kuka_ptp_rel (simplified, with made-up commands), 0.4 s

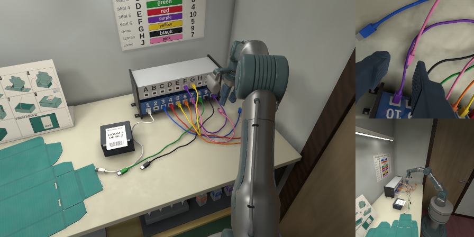R joints 21 43 70 10 66 -38, 676 -200 76, 8 15 -99, -23 96 12, 38. Torso joints 35. Base. Camera -94 175 724, 73 -15 -67, -22 -97 -2

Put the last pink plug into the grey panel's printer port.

PTP_REL {A1 -2.15, A2 -0.28, A3 2.75, A4 -4.78, A5 -4.00, A6 7.83}
GRIP(28.0)
